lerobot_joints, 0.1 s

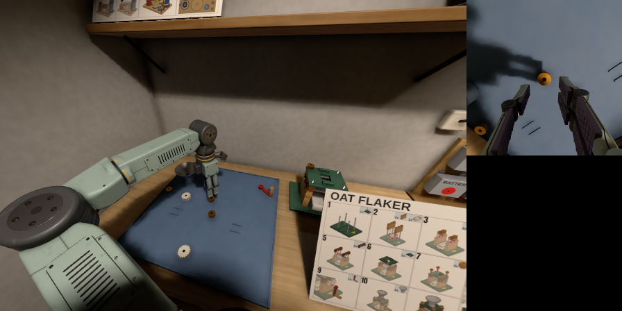R joints -66 104 83 105 75 93 15, 697 103 91, 0 0 -100, -82 -58 0, 44. Torso joints 602. Base. Camera 245 1 551, 83 1 -56, 1 -100 0
{"j1.pos": -66.3, "j2.pos": 103.7, "j3.pos": 83.3, "j4.pos": 104.5, "j5.pos": 74.8, "j6.pos": 92.6, "j7.pos": 15.3, "grip.pos": 37, "t1.pos": 601.9, "forward.pos": 0.0, "left.pos": 0.0, "turn_left.pos": 0.0}

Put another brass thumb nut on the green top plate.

{"j1.pos": -66.2, "j2.pos": 103.6, "j3.pos": 83.8, "j4.pos": 104.8, "j5.pos": 75.3, "j6.pos": 92.4, "j7.pos": 15.1, "grip.pos": 37, "t1.pos": 601.8, "forward.pos": 0.0, "left.pos": 0.0, "turn_left.pos": 0.0}
